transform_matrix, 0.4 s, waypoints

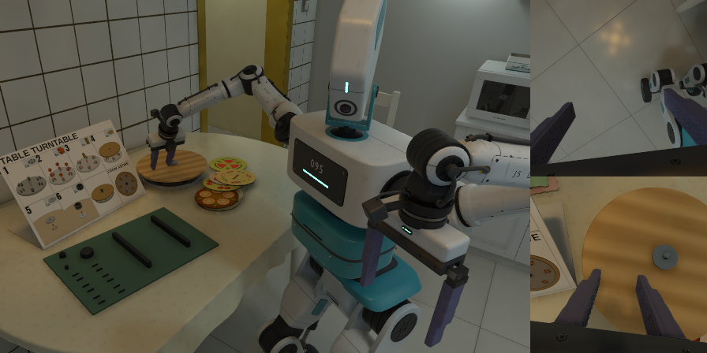R 308 -727 102, 6 -45 -89, -99 -14 0, 51. L 270 385 342, 0 0 -100, 0 -100 0, 128. Base. Camera 717 690 820, -47 -75 -47, -86 51 5
right matrix: 0.123 -0.991 0.057 0.308 -0.882 -0.136 -0.451 -0.727 0.454 0.005 -0.891 0.102; gripper: 0.051
left matrix: 1.000 0.001 0.000 0.270 0.001 -1.000 -0.001 0.385 0.000 0.001 -1.000 0.342; gripper: 0.128
base: 0.000 0.000 0.000

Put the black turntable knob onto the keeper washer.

right matrix: 0.282 -0.951 0.127 0.394 -0.864 -0.309 -0.397 -0.636 0.417 0.003 -0.909 0.101
left matrix: 1.000 0.001 0.000 0.270 0.001 -1.000 -0.002 0.385 0.000 0.002 -1.000 0.342
